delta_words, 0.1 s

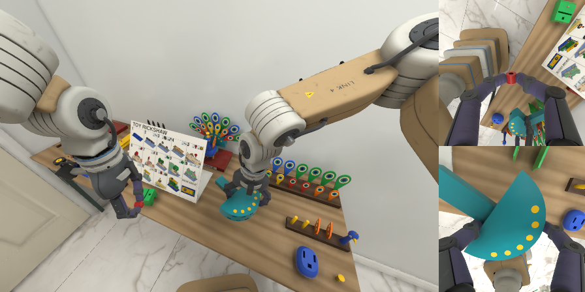R 82 430 234, 0 100 4, 98 1 -21, 80, tips 0 -49 146, 0 48 146. L -192 327 170, 0 100 0, -13 0 99, 10, tips 0 13 146, 0 -14 146. Base. Head -7 41. Camera 1407, 0 66 75, 100 0 0

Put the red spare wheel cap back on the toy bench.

R left 7 down 26 away 7 tipaway 1 ccw 11 close 15t500536493i500444481 L right 0 close 10t500492497i500513494 B500500500 E500500
